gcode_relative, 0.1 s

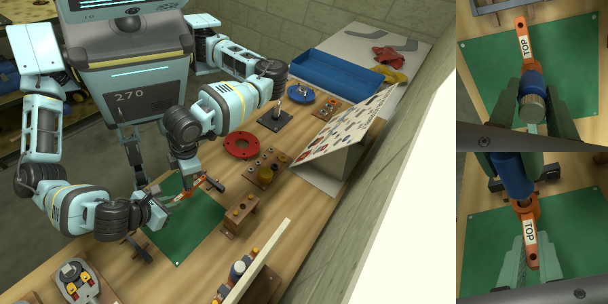R 502 -22 65, -32 72 -62, 91 41 1, 14. L 480 29 127, 1 -1 -100, 100 -1 1, 30. Base. Camera 871 -70 701, -57 33 -75, 43 90 7

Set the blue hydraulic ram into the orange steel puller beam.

T1 G91 G1 X0.0 Y0.0 Z0.0 A0.0 B0.0 C0.0 S0.3
T2 G91 G1 X-0.1 Y-0.2 Z-3.3 A0.0 B0.0 C0.0 S0.0
